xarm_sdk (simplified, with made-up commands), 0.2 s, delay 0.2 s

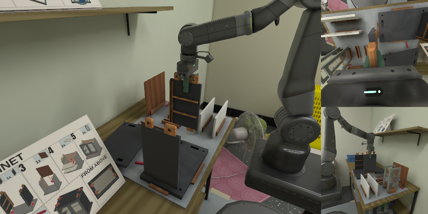R 478 39 288, 1 -2 -100, 1 100 -2, 12. Base. Camera 179 752 614, 46 -75 -48, -86 -51 -2
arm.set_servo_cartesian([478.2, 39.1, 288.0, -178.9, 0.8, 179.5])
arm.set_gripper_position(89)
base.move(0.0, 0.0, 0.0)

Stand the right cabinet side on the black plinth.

arm.set_servo_cartesian([432.5, 90.2, 267.9, -179.8, 0.5, 179.4])
arm.set_gripper_position(0)
base.move(0.0, 0.1, 0.0)
